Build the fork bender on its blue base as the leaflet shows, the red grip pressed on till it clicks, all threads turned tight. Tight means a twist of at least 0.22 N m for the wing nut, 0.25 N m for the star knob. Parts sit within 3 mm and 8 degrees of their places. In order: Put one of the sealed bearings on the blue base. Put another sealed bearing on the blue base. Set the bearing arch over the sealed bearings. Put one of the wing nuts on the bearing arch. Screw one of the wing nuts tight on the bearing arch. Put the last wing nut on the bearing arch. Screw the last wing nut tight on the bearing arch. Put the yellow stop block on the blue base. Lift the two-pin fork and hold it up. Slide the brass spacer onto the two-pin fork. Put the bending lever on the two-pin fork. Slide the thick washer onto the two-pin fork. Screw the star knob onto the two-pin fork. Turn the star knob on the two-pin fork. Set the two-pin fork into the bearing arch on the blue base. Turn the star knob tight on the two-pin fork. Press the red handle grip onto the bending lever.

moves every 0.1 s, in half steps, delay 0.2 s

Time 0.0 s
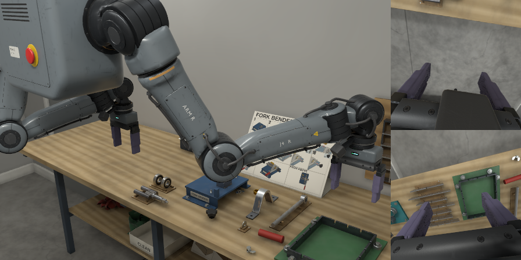C520 R599625474500600500428500569094e512589456 L438626563500600500572500431094e361595521

hold
B504501500
B514503502
B527506503
B539509505
B549511506
B555513507
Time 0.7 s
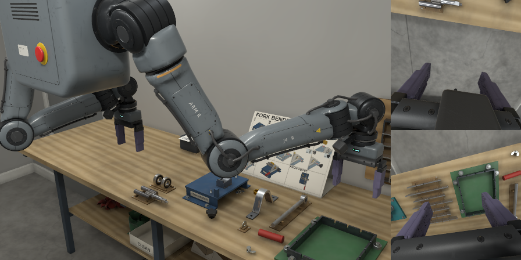C520 R603625482500600500427500569094e515589461 L442626570500600500572500431094e364595526

B559513507
B559513507
B555512506
B547511505
B538509504
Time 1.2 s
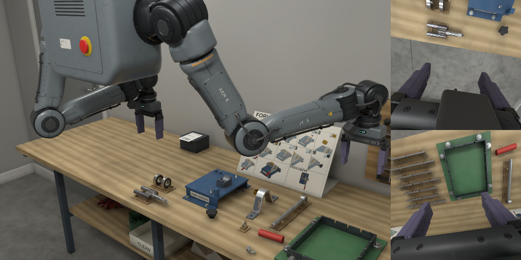C520 R620625514500600500426500567094e532589490 L456626598500600500574500433094e379595551

B526506503
B513503502
hold
hold
hold
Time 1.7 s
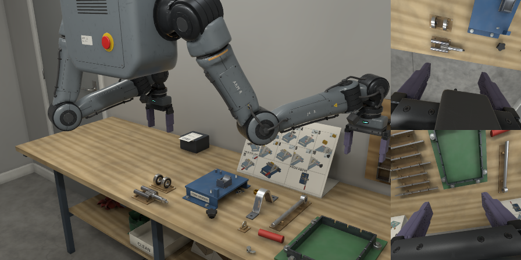C520 R627625530500600500425500566094e541589508 L463626612500600500575500434094e388595567

hold
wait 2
R501498502
R506494506498498496500
R510488510496498493500
R513484516495496491500
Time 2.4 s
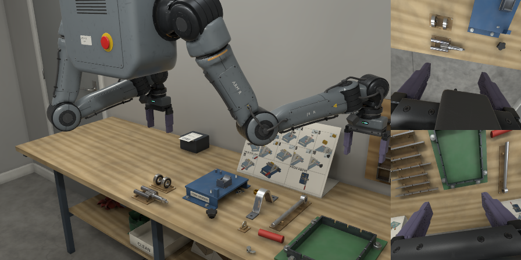C520 R627625530500600500425500566094e541589508 L462626612500600500575500434094e387595567

R518478522494494489500
R522472529492492486500
R523466535492492481500
R522464541491490480500
R523460547491488478500
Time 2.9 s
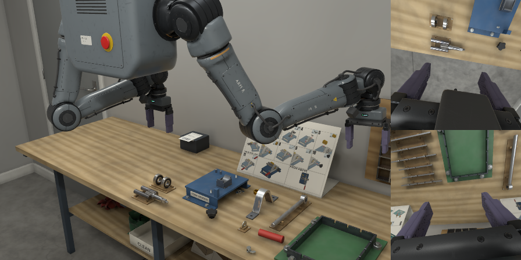C520 R631620535510599495422511562094e544587507 L462626612500600500575500434094e387595567

R521458552490488476500e517490498
R516458560490486473500
R511460567492482472500
R504462572492480472500
R496466577494478472500
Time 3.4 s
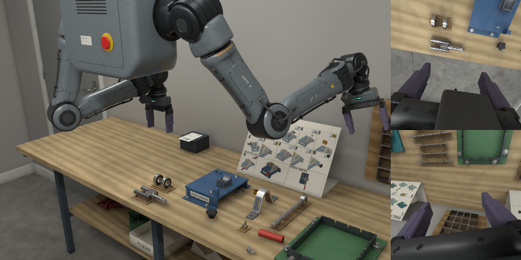C520 R637609549532594488421534551094e549585505 L462626612500600500575500434094e388595567

R483470584494476472500
R472472592497472472500
R458472599501466472500
R439478603504462473500e522480491
R420490601506460477500e524478490
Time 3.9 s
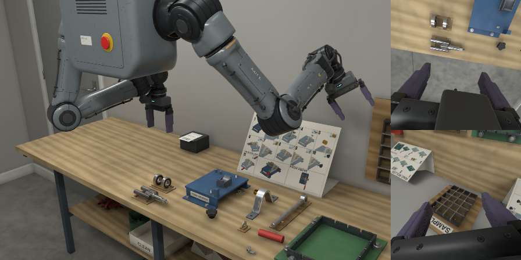C520 R634600571559581492424558531094e555580501 L462626612500600500575500434094e388595567

R400502596507456483500e525476487
R379524580503454489500e521478484
R371540560501454497500e520478482
R361554542499452503500e521476484
R363552532499450507500e526468489
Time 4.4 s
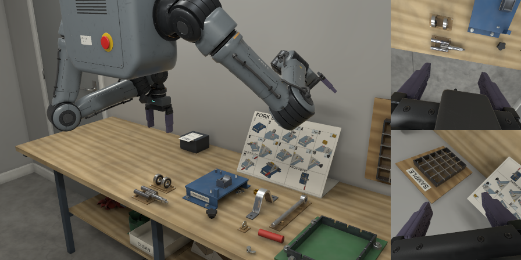C520 R610599597571567521431572505094e562573498 L462626612500600500575500434094e388595567

R377534533498450510500e533460503
R404506542498450510500e539448518
R429488542498454508500e545440526
R445486529496458509500e540436524
R455490513493462508500e536434517
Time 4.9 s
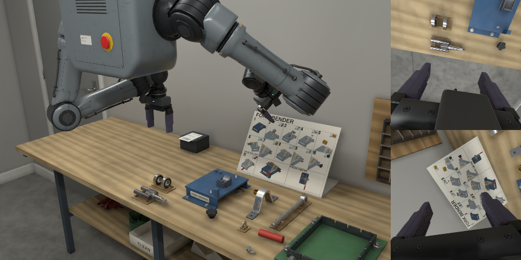C520 R576609607552571549433568472094e571562497 L462626612500600500575500434094e387595567

R462494497489466508500e533432514
R473498483484470508500e530430514
R481502469481476510500e527430508
R489506458478480509500e522432504
R494504451478484509500e518434500
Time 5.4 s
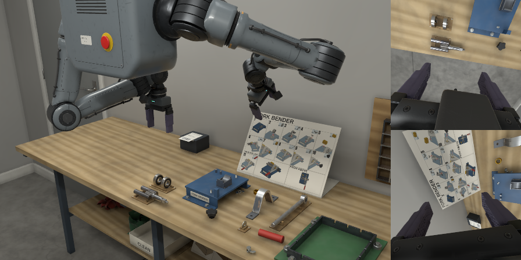C520 R564607609528578556442560445094e581544502 L462626612500600500575500434094e387595567

R501504443476488510500e512438498
R506504435473492510500e512442493
R510502434475496509500e508442494
R512500433475500509500e507446492
R514496433475502509500e504454491
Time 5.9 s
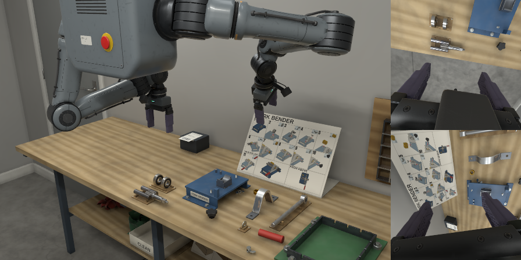C520 R564609594514591540446541426094e585527501 L462626612500600500575500434094e388595567

R514494433477502508500e502456487
R514492436479504507500e501458488 Le501498502
R512492442481506508500e499462489
R511492444481508508500e498468492
R509490448483506507500e498472488
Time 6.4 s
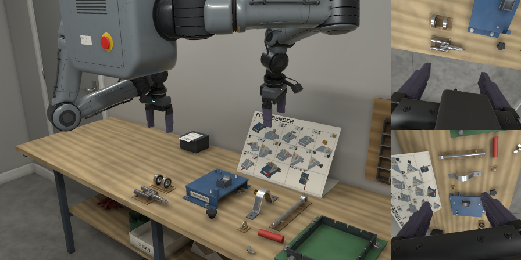C520 R567608575507598520442520421094e586514498 L462626612500600500575500434094e388595567

R506490456485506506500e499476489
R504492461487506505500e499478494
R505492468490506503500e498484492
R505494475492506502500e499488494
R501496481495504503500e497492499
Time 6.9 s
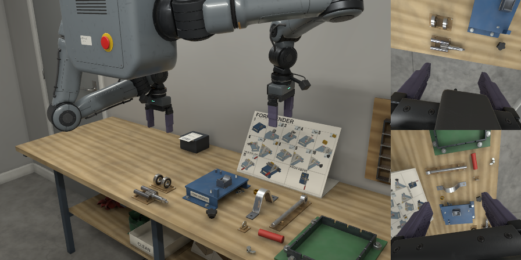C520 R569605562502600505437505423094e586506494 L462626612500600500575500434094e387595567

R502496490496502502500
R501500493
hold
hold
hold
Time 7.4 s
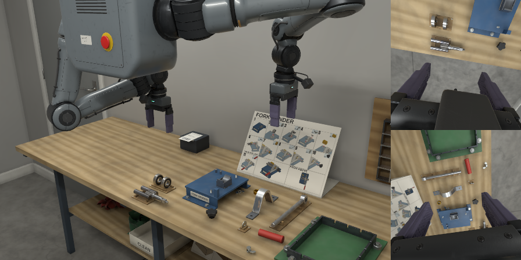C520 R570604558500600500434500425094e586504493 L462626612500600500575500434094e387595567

L503500501
L511496503504504498500
L520492508506508494500
L531488511508512494500
L541484512510516493500
L549480515513522491500
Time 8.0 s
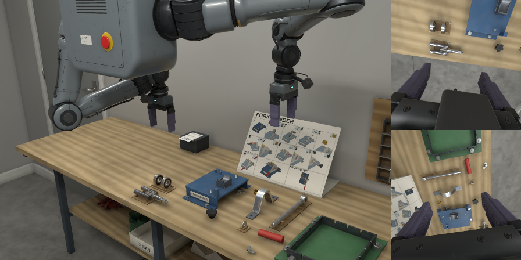C520 R570604558500600500434500425094e586504493 L466625613503600503572500431094e388595568

L556474516517528489500
L562468515520532487500
L567466514523538488500e519508558
L567464512528548492500e523506565
L566460513532558497500e525500568
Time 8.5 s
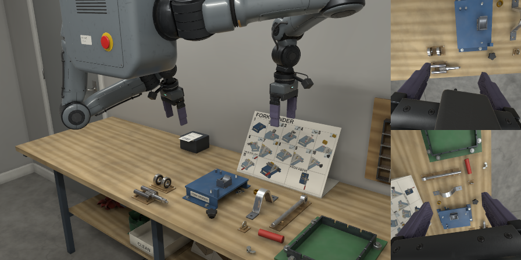C520 R570604558500600500434500425094e586504493 L481618617515598517553507415094e393597578

L560460511535566502500e525494573
L553462510541572510500e524490580
L549464510547578516500e524484584
L543466513552582522500
L536470517557580526500
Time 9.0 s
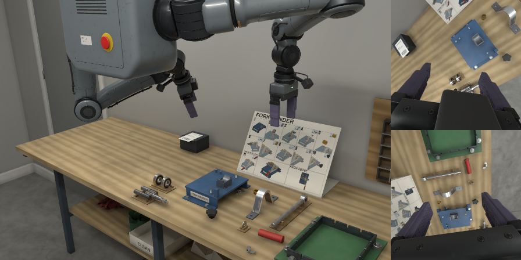C520 R570604558500600500434500425094e586505493 L497608620528589536495539408094e399597598

L533474519558578528500e521464591
L533476519555574527500e519456592
L534482513549566524500e519450587
L533488507542558519500e519444583
L526496507534552513500
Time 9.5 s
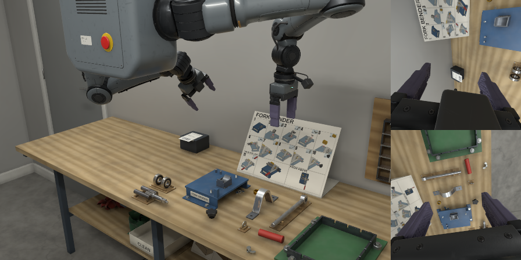C520 R570604558500600500434500425094e586505493 L507600625542573555430564468094e406588623

L519506506527548513500
L514514501515540510500
L511522494497530504500
L503528489481520499500e509424554
L494532489470510500500e510426544
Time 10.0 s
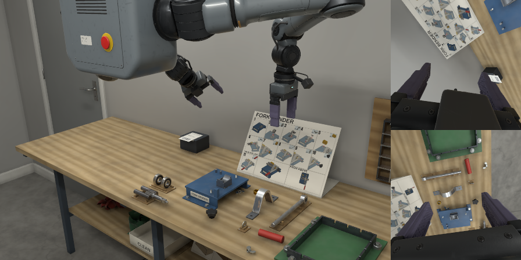C520 R570604558500600500434500425094e586505493 L513601626558565550420557518094e411570645

L481536490464502505500e507430539
L466538500463496511500e503426535
L454536511466490516500e499426532
L445532520467484520500e497426529
L437528527468480521500e491424525
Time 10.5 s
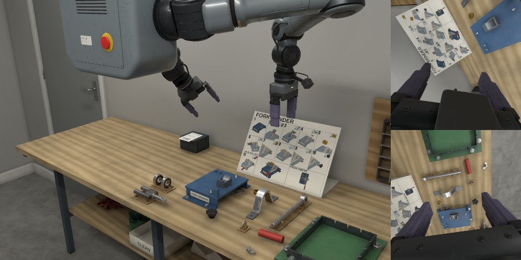C520 R570604558500600500434500425094e586505493 L508610624556578527418557504094e412549658

L432524529470474525500e492430523
L428516531475470525500e491436516
L429510533476468524500e486438512
L427506532479468525500e483442511
L430502530483468523500e485450506
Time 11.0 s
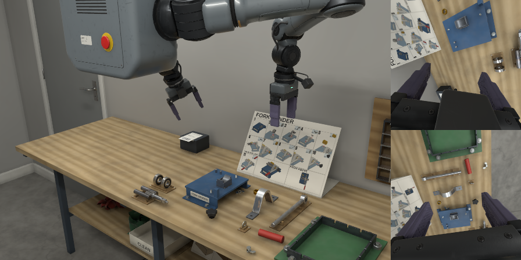C520 R570604558500600500434500425094e586504493 L490617632534593514412537471094e410530665

L435498528484468522500e487452505
L442494524485468519500e488456502
L445492520489470517500e487464500
L451492515491474516500e491470500
L459492513491478514500e490474498
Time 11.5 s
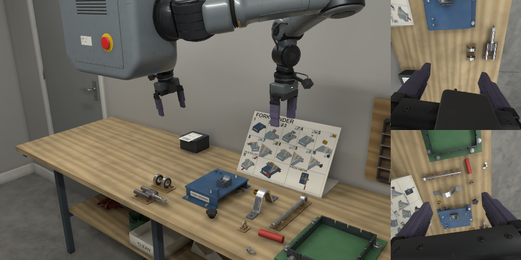C520 R570604558500600500434500425094e586505493 L472616639512599505421513440094e405516666

L468492512494480510500e490480498
L472494508496484509500e495490498
L484494504497490506500e497490499
L490498503497494504500e497494499
hold
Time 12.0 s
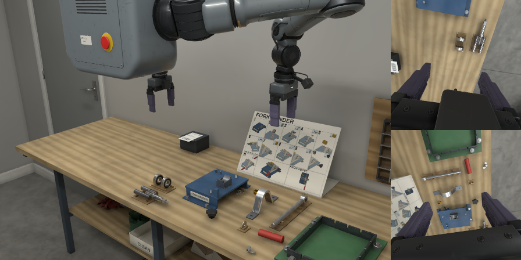C520 R570604558500600500434500425094e586504493 L462614642501600500433501426094e402510666

hold
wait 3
R500504500 L500504500
R500514500e501512502 L500514500e502512499
R500526500e501524502 L500526500e502524499
R500536500e501532502 L499536498e502534499
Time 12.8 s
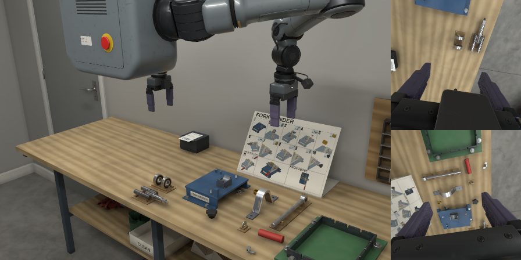C520 R570604558500600500434500425094e586505493 L461614642500600500434500425094e401509666

R500540500e499536503 L500540500e503538501
R500544500e501540502 L500544500e502540499
R500538500e500538500 L500538500e500538500
R500534500e500534500 L500534500e500536500
R500530500e500532500 L500530500e502532499
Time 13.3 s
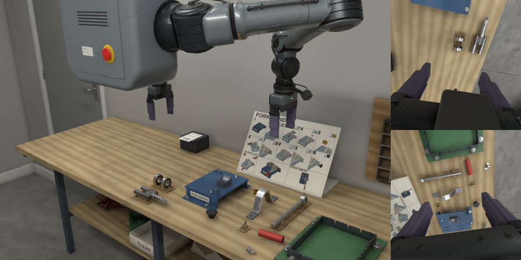C520 R570614558500600500434500425094e586514494 L461624642500600500434500425094e402518666

R500528500e500530500 L500528500e502528499
R500526500e500528500 L500526500e501528497
R500530500e500530500 L500530500e499532498
R500534500e500534500 L500534500e500536500
R500532500e500534500 L500532500e500534500
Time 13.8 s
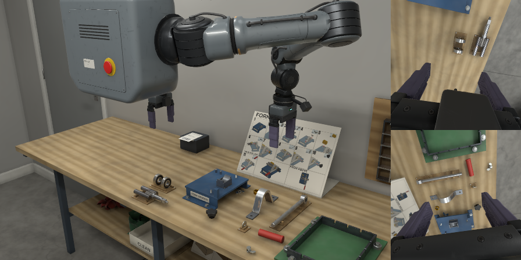C520 R570623558500600500434500425094e586522494 L461633642500600500434500425094e402527666

R500530500e500530500 L500530500e500530500
R500530500e500528500 L500530500e500530500
R500532500e500530500 L500532500e502532499
R500534500e500534500 L500534500e502534499
R500534500e500536500 L500534500e500536500
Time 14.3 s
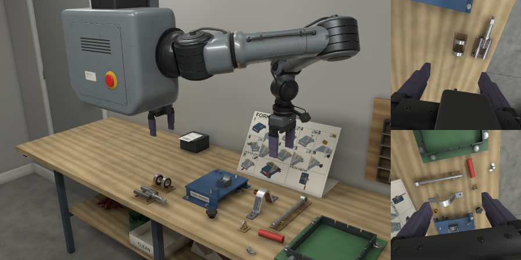C520 R570632558500600500434500425094e586531494 L461642642500600500434500425094e402536666

R500530500e500532500 L500530500e502532499
R500530500e500530500 L500532500e500530500
R500532500e500532500 L500532500e502532499
R500534500e500534500 L500534500e500534500
R500534500e500534500 L500534500e500534500
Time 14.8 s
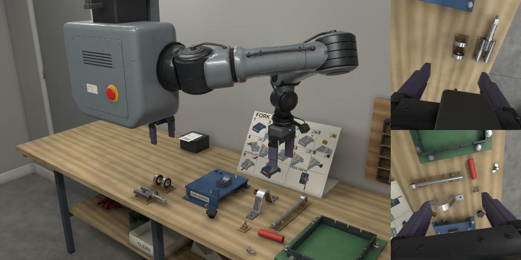C520 R570641558500600500434500425094e586540494 L461651642500600500434500425094e402545666

R500532500e500532500 L500532500e500532500
R500530500e500530500 L500530500e500530500
R500528500e500530500 L500528500e499528498
R500530500e499532498 L500528500e500532500
R500526500e499532498 L500526500e497532499
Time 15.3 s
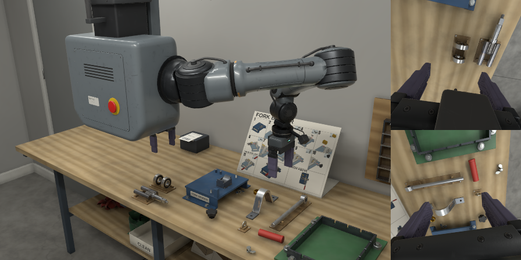C520 R570650558500600500434500425094e586549494 L461660642500600500434500425094e402554666

R500516500e499524498 L500518500e497522499
R500506500
hold
hold
hold
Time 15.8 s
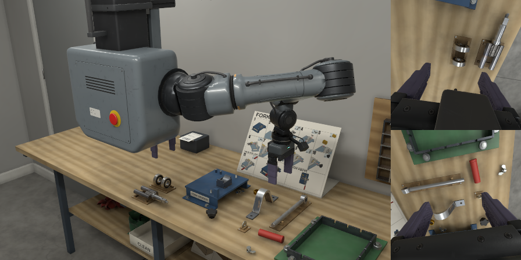C520 R570655558500600500434500425094e586556493 L461665642500600500434500425094e401560666

R500502500
L501504497500500500476
L502522492
L503542485
L504558478502498499500
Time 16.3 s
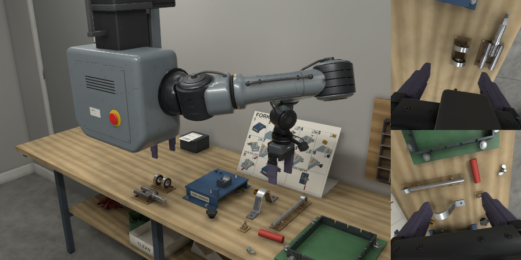C520 R570655558500600500434500425094e586556493 L461666642500600500434500425094e402560666

L505564475
L503562480
L502552487500500500500
L501530493
L499510498
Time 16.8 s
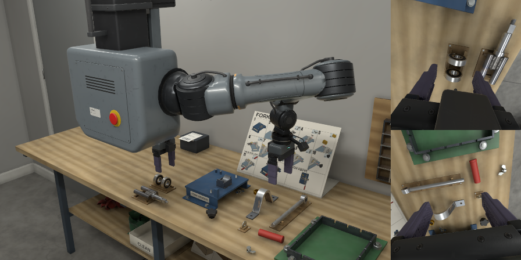C520 R570655558500600500434500425094e586556493 L462682637500600500435500424070e408570666

hold
hold
L502522499
L503542501
L500548500e502540495
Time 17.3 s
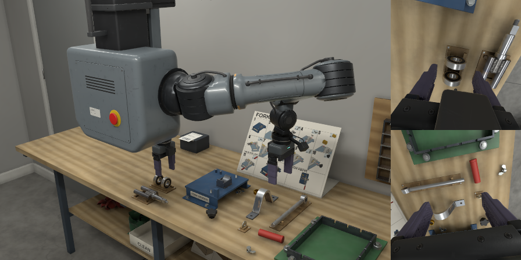C520 R570655558500600500434500425094e586556493 L462685636500600500435500424070e410572666

L498546501
L497546499
L500540500
L503524501
L500508500
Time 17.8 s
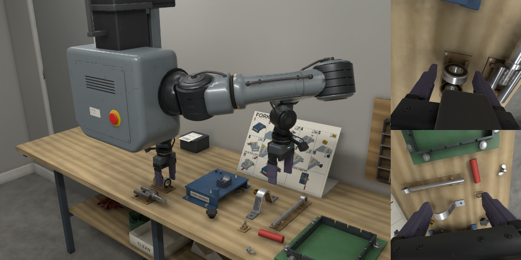C520 R570655558500600500434500425094e586556493 L462698636500600500435500424070e411581664

hold
L500500500500500500469
L500500500
hold
hold
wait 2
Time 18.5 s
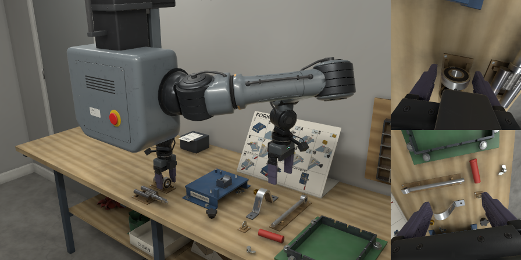C520 R570655558500600500434500425094e586556493 L462700636500600500435500424067e412583664

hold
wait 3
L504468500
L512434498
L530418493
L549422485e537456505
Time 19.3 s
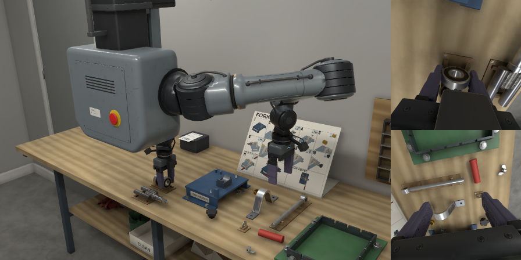C520 R570655557500600500434500425094e586556493 L463697636500600500435500424051e411582664

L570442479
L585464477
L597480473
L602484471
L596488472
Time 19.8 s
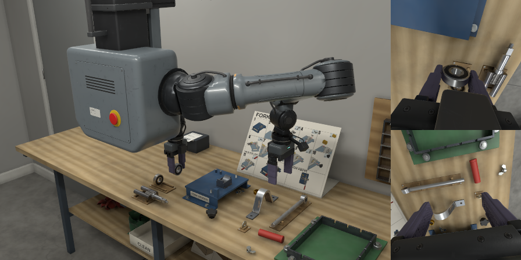C520 R570655558500600500434500425094e586556493 L478680632500600500435500424042e423573664

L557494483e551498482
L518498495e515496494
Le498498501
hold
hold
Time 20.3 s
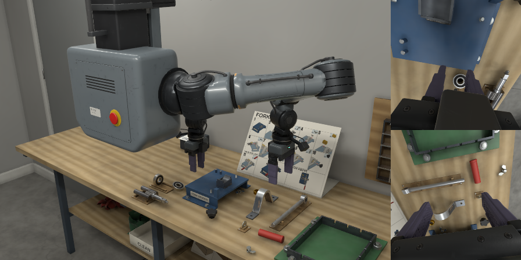C520 R570655558500600500434500425094e586555493 L497677627500600500435500424039e441574659

R500500500 L483508507500492500531
L460518514500484500500
L441528520500478500500
L433532524500472500500
L435532523500470500500
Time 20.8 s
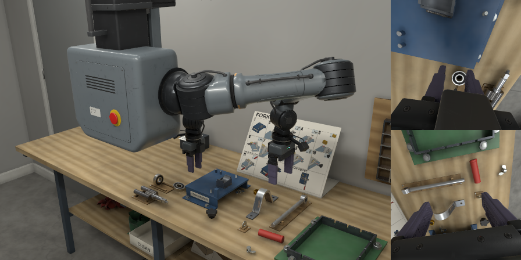C520 R570655558500600500434500425094e586555493 L493679628500600500439500420039e437575661

L441532522500472500500
L455536517500480500500
L469540510500490500500e476514501
L485526506
hold
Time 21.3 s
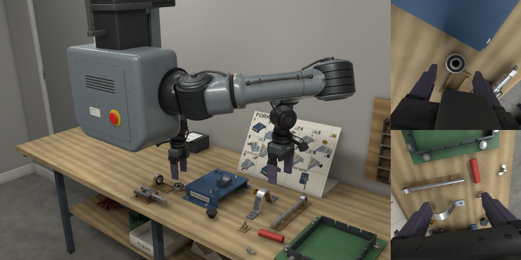C520 R570655558500600500434500425094e586555493 L476688634500600500461500408070e421581664

hold
hold
L500528500500512500500
L501556502500522500500
L502560499500516500500
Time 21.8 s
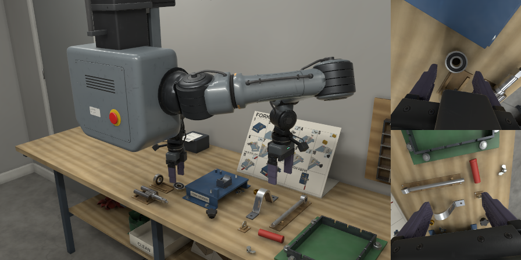C520 R570655558500600500434500425094e586555493 L475692635500600500461500408070e420581664

L502546499
L500526500
hold
hold
L500500500500500500469
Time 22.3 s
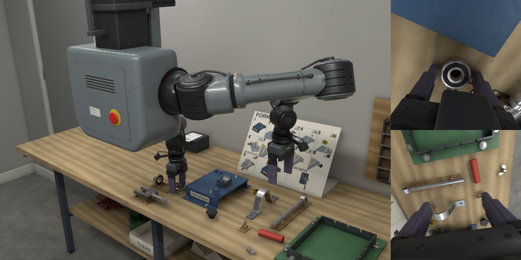C520 R570655558500600500434500425094e586555493 L475704635500600500452500412070e423588661

hold
L500500500
hold
hold
hold
hold
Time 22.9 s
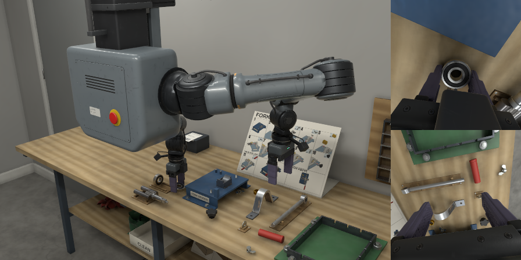C520 R570655558500600500434500425094e586555493 L475704635500600500452500412051e423588661

hold
L500472500
L502446499499504498500e490464512
L509446500494524492500
L513460495488546486500
L516466492488556482500
L520468491491558478500
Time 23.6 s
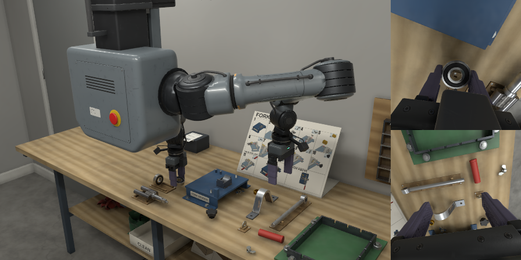C520 R570655558500600500434500425094e586556493 L476696635503600498445500416051e420583663

L526470493491558475500
L529474491493556474500e475480504
L529478491497556472500e481482503
L528484489497556470500e485490501
L528486489499556469500
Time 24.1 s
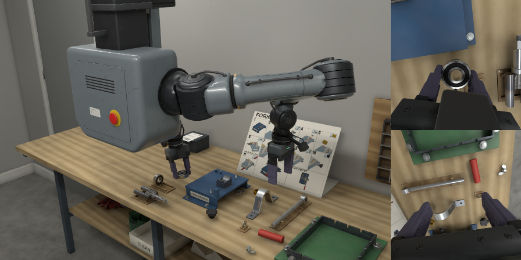C520 R570655558500600500434500425094e586555493 L481687632518597484411510456051e412577665

L529486491501554468500
L531488490503552467500
L533488489504552464500
L535488488507550462500
L536488490509548461500
